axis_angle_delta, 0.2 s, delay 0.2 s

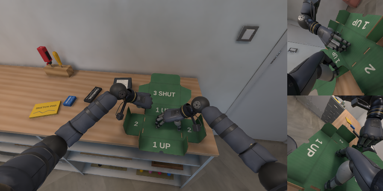R 513 -45 16, 1 4 -100, -3 100 4, 96, tips 15 -11 122, 21 104 125, 4 101 126, -13 107 121, -28 104 102. L 582 89 73, 48 1 -88, -3 100 0, 0, tips 15 -40 124, 17 -52 125, 6 -45 63, -11 -42 56, -22 -42 51. Base. Camera 127 15 622, 70 13 -70, 18 -98 0

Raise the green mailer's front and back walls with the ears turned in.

right position: -0.2 -0.2 -1.3; rotation: -0.89 0.46 -0.07 1.8; gripper: 9.5; thumb: 0.0 0.4 0.1; index: 0.0 0.2 0.0; middle: -0.1 0.4 0.1; ring: 0.0 0.0 0.0; little: 0.1 0.0 0.0
left position: 0.5 0.1 0.1; rotation: -0.18 0.98 0.02 0.5; gripper: 0.1; thumb: 0.0 0.2 0.0; index: 0.0 -0.2 0.0; middle: 0.0 0.1 0.1; ring: 0.0 0.1 0.0; little: 0.1 0.1 0.1
base: 0.0 0.0 0.0
